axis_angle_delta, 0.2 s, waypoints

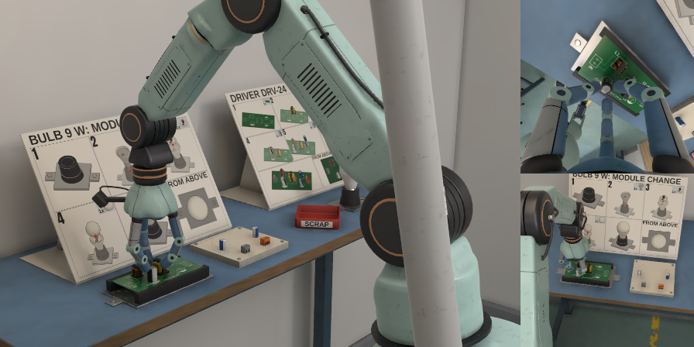R 452 -149 63, 0 0 -100, -19 -98 0, 24, tips 0 -20 146, 17 10 146, -18 10 146. Camera -195 1038 607, 34 -90 -27, -94 -35 0

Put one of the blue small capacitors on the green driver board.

position: -0.7 -2.3 0.9; rotation: 0.00 0.01 1.00 2.0; gripper: 2.4; thumb: 0.0 0.1 0.0; index: 0.0 0.0 0.0; middle: 0.0 0.0 0.0
